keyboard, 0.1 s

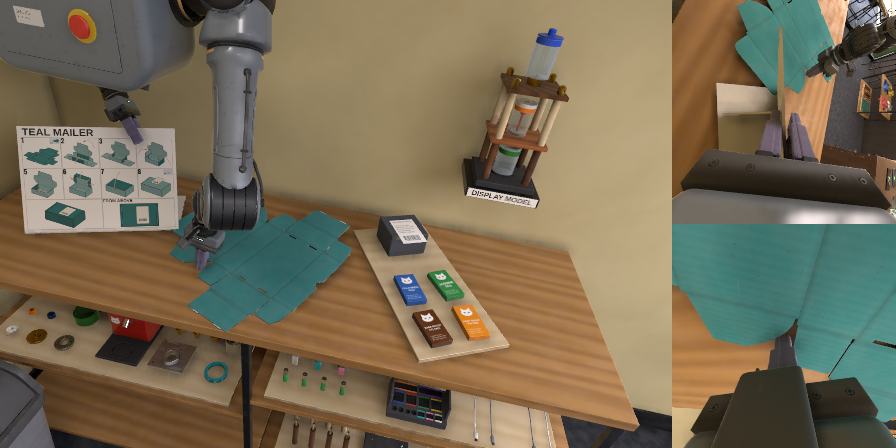R -290 822 937, -16 99 3, 96 17 -22, 0. L -518 592 1199, 52 74 -43, -6 -46 -88, 13. Base. Camera 836, 6 57 82, 99 -10 0

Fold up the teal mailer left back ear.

L> x13
